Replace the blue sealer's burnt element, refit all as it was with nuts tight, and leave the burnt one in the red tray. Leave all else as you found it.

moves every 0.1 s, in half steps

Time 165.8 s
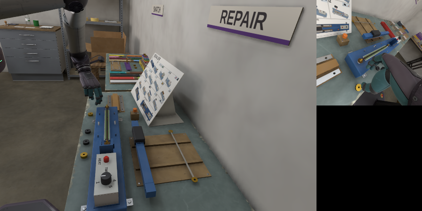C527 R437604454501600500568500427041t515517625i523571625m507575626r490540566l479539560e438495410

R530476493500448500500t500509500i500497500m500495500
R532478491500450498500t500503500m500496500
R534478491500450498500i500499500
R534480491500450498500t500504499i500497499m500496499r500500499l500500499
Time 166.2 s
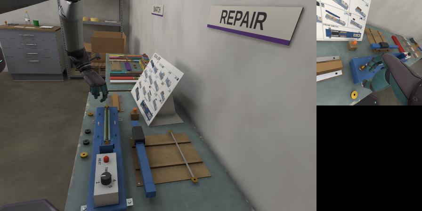C527 R443601453501600500587499450030t515524625i523568625m507568626r490540566l479539560e438488404

R534482491500448498500t500501500i500499500m500499500r500500501l501500500e505470458
R530488491498448500500t500502500
R526492492500448500500i500501500m500501500r500500501
R521500493500448500500i500501500m500501500
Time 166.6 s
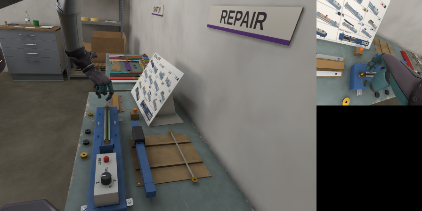C527 R448599452501600500598499479026t515526624i523567625m507567625r490540566l479539560e439483398

R519506495500448498500
R511518494500450498500
R507528495500452498500
R501536496500458500500
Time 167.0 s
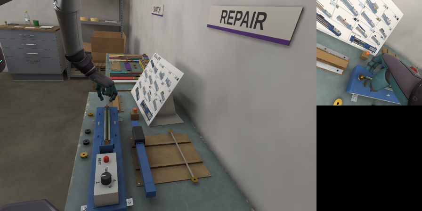C527 R451601451502600500600498505027t515526624i523568625m507568625r490540566l479539560e440482393

R498540498500468500500e514530488
R498542498500480500500
R498542498
R498530498
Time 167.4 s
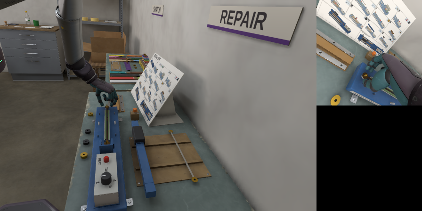C527 R451608451502600500597498523027t515526624i523568625m507568625r490540566l479539560e442487392

hold
hold
hold
R501500496
R501502496
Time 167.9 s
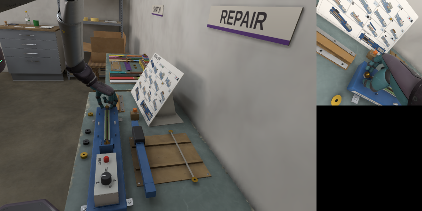C527 R451611451502600500597498523027t515526624i523568625m507568625r490540566l479539560e442489393

hold
hold
hold
Rt500505500i500496500m500495500
hold
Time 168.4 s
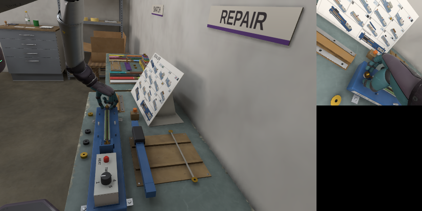C527 R451611451502600500597498523025t515527624i523567625m507567625r490540566l479539560e443489392

Rt500505500i500495500m500495500
Rt500502500i500498500m500499500
Rt500502500m500499500r500500499l500500499
Rt500503500i500499500m500499500r500500498
R498498498502500500500t500503499m500498500l500501498
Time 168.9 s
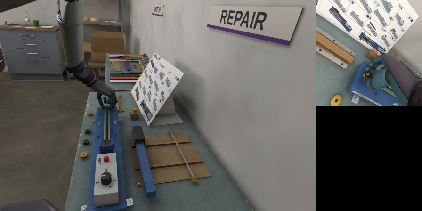C527 R451611451502600500597498523017t515531625i524563625m507562625r490540565l479539559e443489392

R498494498504500501500r500500498
R498488498506500501500t500503499i500499500
R498482498506500501500m500498499
R498478498508500501500
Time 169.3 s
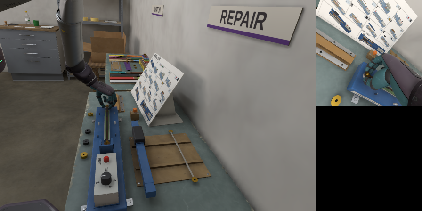C527 R451609451501600503597498523016t515531624i524563626m507561625r490540564l479540558e443488391

R499478496508500501500
R499478496508500501500
R499484496506500501500
hold
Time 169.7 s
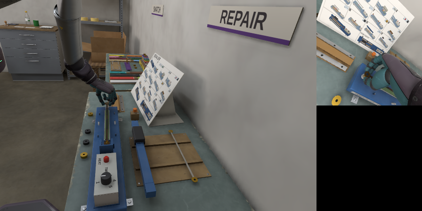C527 R451606451501600507597498523016t515531624i524563626m507561625r490540564l479540557e442486388

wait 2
R496498497
R492498497500498500500
R490500496
R490502496500496500500
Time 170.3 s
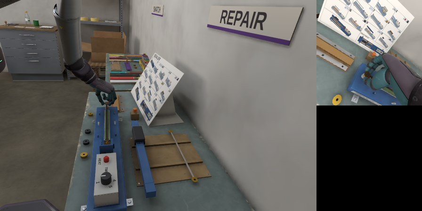C527 R450606451501600507597498523016t515531624i524563626m507561625r490540564l479540557e442485387

hold
R496504497498498500500
R498504498
hold
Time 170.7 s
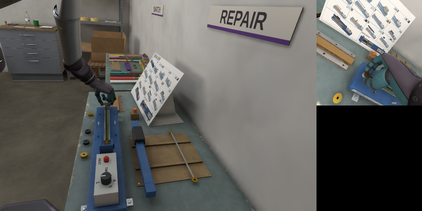C527 R450607451500600507597498525016t515531624i524563626m507561625r490540564l479540557e443486388

R498502498
hold
hold
hold
Rt500502500m500499500
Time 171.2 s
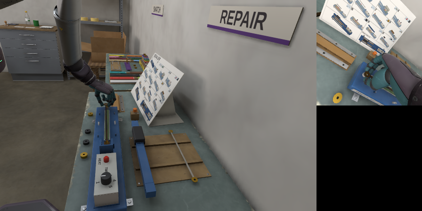C527 R450607451501600506597498525016t515531624i524563626m507561625r490540564l479540557e443486388

Rt500501500
Rt500499500i500501500m500501500
Rt500497500i500504500m500503500
Rt500495500i500506500m500506500
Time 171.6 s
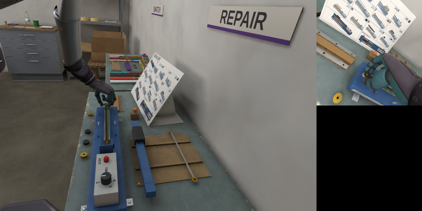C527 R450607451501600506597498525020t515529625i524565626m507563625r490540564l479540557e443486388

hold
Ri500502500r500500501l500500501
Rr500500502
R499494496
R502470488l500499501
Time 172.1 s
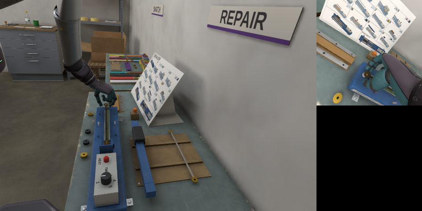C527 R450607451501600506597498525027t515526625i524568626m507568626r490540565l479540558e443486388

R504446476500504500500e486452471
R510432449500526500500e482440463
R516438424500556502500e484448461
R522458402501590504500
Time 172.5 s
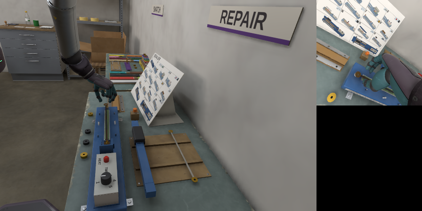C527 R451598444501600506599498513027t515526625i524568626m507568626r490540566l479539559e440478383

R526478391501614506500
R527490385501628508500
R527492383501632508500e507512467
R525492381501634508500e509516455
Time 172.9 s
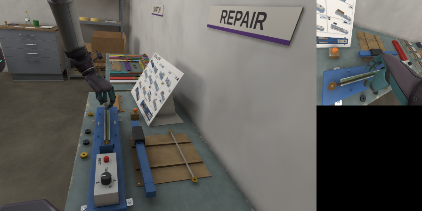C527 R456595426501600507585502447027t515526625i524568626m507568626r490540566l479539559e440476378

R525490381501636506500e509518443
R527488381501636506500e506516436
R527486385501636508500e504516428
R527484385503636509500e501516419
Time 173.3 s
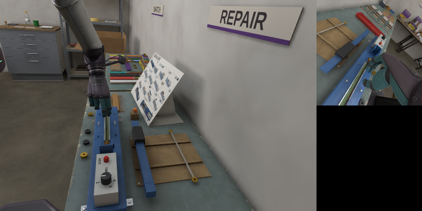C527 R461593406503600506523506403027t515526625i524568626m507568626r490540566l479539559e441479368

R527484385503636509500e496516412
R523490392503634507500e496524412
R522504404503634507500
R515534430503632507500
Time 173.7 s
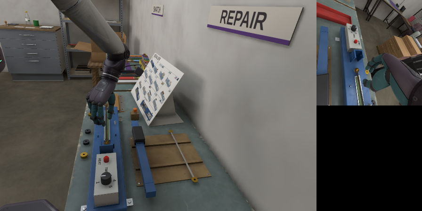C527 R465592388503600506448507415027t515526625i524568626m507568626r490540566l479539559e440482353

R509562455505630507500
R503580478503608507500
R499582492503584505500
R498570498502548502500
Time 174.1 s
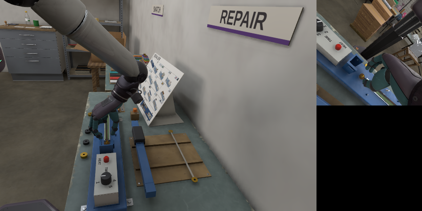C527 R467603383503600506406505466027t515526625i524568626m507568626r490540566l479539559e442495345

R498556500
R498534500
R498518500500500500500
R498504500
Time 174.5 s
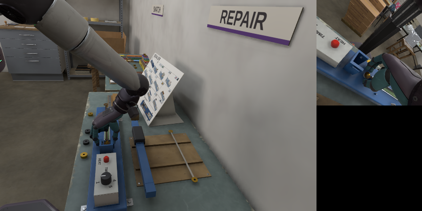C527 R467611383503600506403505475027t515526625i524568626m507568626r490540566l479539559e443500344

hold
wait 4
R500498502
hold
hold
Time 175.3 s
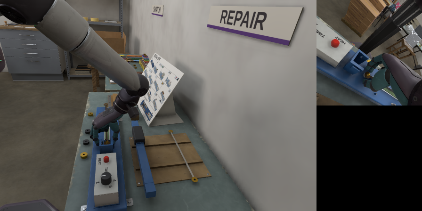C527 R467611383503600506403505475027t515526625i524568626m507568626r490540566l479539559e443501345

hold
hold
Rt500506500i500494500m500494500
hold
Rt500506500i500494500m500494500
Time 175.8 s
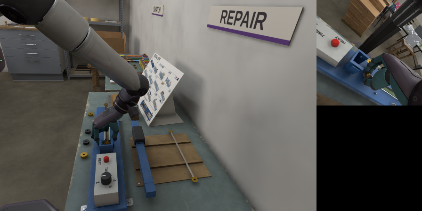C527 R467611383503600506403505475017t515530625i524563626m507563626r490540566l479539559e443501345

Rt500503499i500498499m500498499
Ri500499499r500500499l500501499
Rt500504499i500498499m500498499r500500498
R498496500i500498500l500501498
R498492500498500500500
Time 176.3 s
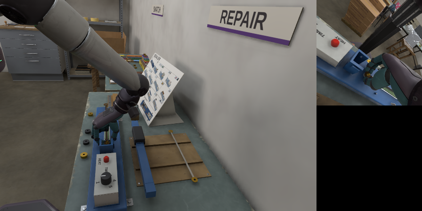C527 R467611383503600506403505475015t515531624i524562625m507562625r490540564l478540558e443501345

R498486502496500499500
R498480502492500497500
R498478502492500497500
R498478500492500497500
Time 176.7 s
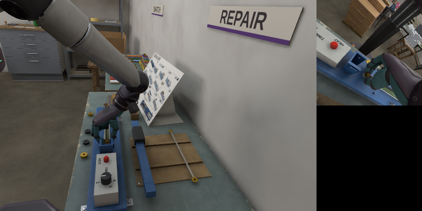C527 R467608383504600502403505475015t515532625i524562625m507562625r490540564l478540557e443498346

R496482501494500499500
hold
hold
hold
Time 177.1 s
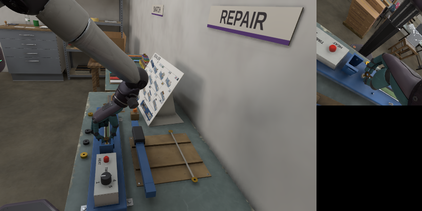C527 R467606383505600500403505475015t515532625i524562625m507562625r490540564l478540557e443496347

hold
R500490500496496499500
R498480502492492499500
R497472504485488495500
R494470509481488495500
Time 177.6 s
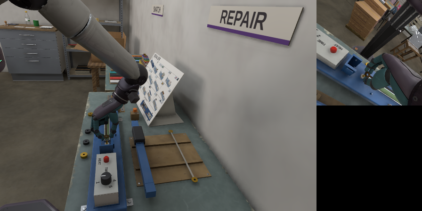C527 R467603383506600495405504471015t515532625i524562625m507562625r490540564l478540557e443494349

R494470515477490494500
R492470525477494494500
R490474539481498495500
R485478554485500495500
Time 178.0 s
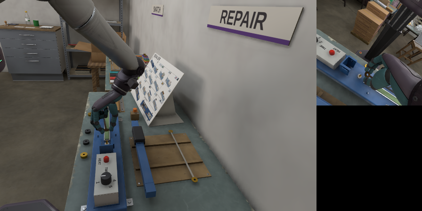C527 R466598388510598483406503467015t515532625i524562625m507562625r490540564l478540557e444490357

R477484579486500496500
R469492602486498496500
R463506618488498496500
R458520623
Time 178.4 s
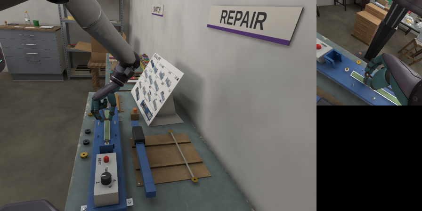C527 R461598404512596475406503466015t515532625i524562625m507562625r490540564l478540557e446491370

R456532621
R457534619
R458534607
R464528596
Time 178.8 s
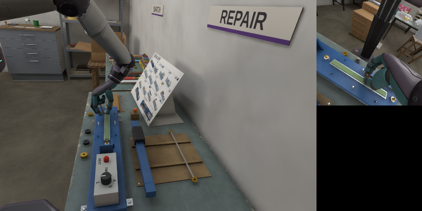C527 R455603422512596475406503466015t515532625i524562625m507562625r490540564l478540557e446498385

R472522574
R479516557
R484512538
R488508524
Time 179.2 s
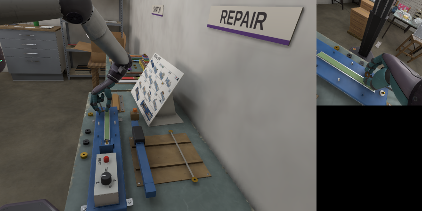C527 R451606434512596475406503466015t515532625i524562625m507562625r490540564l478540557e445503394

hold
R495500503
R498498500
hold
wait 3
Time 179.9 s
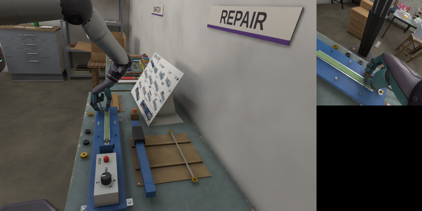C527 R450607435512596475406503466015t515532625i524562625m507562625r490540564l478540557e445504395

R499498496
hold
hold
Rt500502500i500499500m500499500
Rt499500500i500499500m500499500
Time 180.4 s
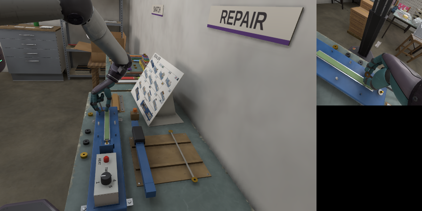C527 R450607435512596475406503466016t515531625i524562626m507562626r490540564l478540557e445504395

Rt500498500i500502500m500502500
Rt500496500i500505500m500505500
Rt500495500i500506500m500506500r500500501l500500501
hold
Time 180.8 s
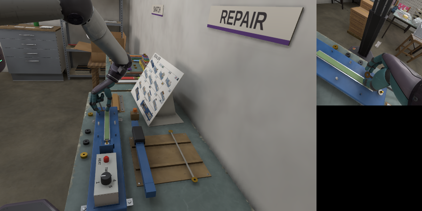C527 R450607435512596475406503466025t515527625i524566626m507567626r490540564l478540558e445504395

Rr500500502
Rl500500501
hold
Rl501499501
R497488506
R493470517
R485462544502500502500
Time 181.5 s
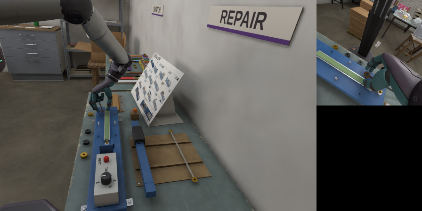C527 R450605436512596475406503466028t514525625i524568626m507568626r490540566l479539559e445503395

R474470575499502504500
R466490600499502506500
R460508613497502508500
R455522614496502510500
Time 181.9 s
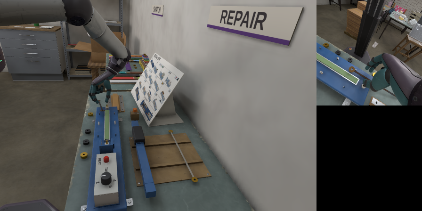C527 R446602448510596475406501467028t514525625i524568626m507568626r490540566l479539559e441507406

R456528610496502510500
R464534587497502508500
R475542557
R488540526
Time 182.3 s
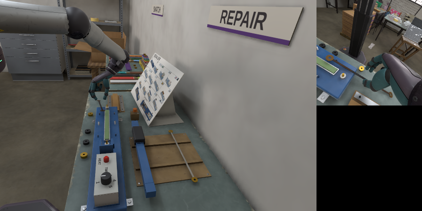C527 R439608466504596472405494468028t514525625i524568626m507568626r490540566l479539559e433519421

R495528507
R498512500500500500500
hold
hold
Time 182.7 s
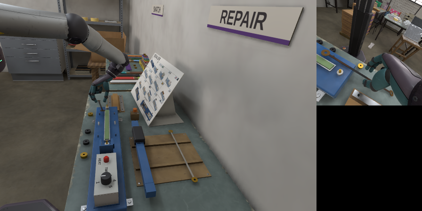C527 R438612468503596472405494468028t514525625i524568626m507568626r490540566l479539559e431523423

hold
R499508494t501505500i500495500m499495500
R499518492t501504499i499498499m499498499
R500526490t500505500i500496500m500495500
R500526490t500503499m500498499
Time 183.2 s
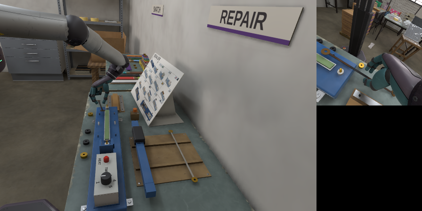C527 R438614467503596472405494468020t515530624i524565625m506565625r490540566l479539559e431525423

R499518492t500501500m500498500
hold
hold
hold
Rt500504500i500494500m500495500
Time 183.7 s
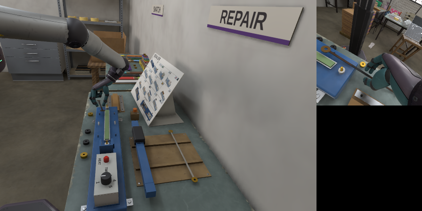C527 R439617466503596472405494468017t515531624i524563626m506563625r490540566l479539559e431526423

hold
Rt500504500i499494500m500495500
Rt500504500i499493500m500495500
Rt500504500i500494500m500495500
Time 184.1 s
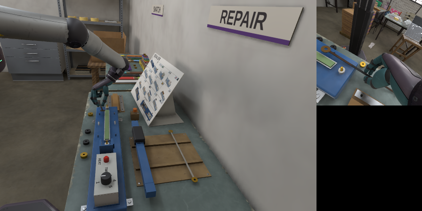C527 R439617466503596472405494468006t515535624i524556626m506557625r490540566l479539559e431526423

Rt500504500i500494499m500495500
Rt500501500i500497499
Rt500504498i499496498m500499499r500500499l500500499
Rt500504498i499497499m500500499r500501498
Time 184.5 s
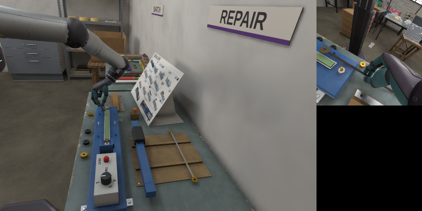C527 R439617466503596472405494468003t515535625i524553626m506554626r490540566l479539559e431526423

Rl500501498
Rt501504499r499501498
R498492498
R498486498
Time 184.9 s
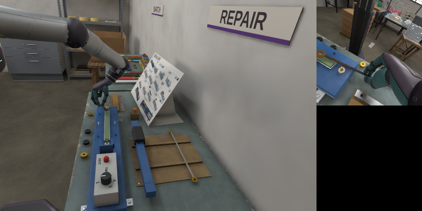C527 R439617466503596472405494468003t515536624i524553626m506555625r490541563l479540557e431526423

R498476498
R498468498
R498462498
R498462498
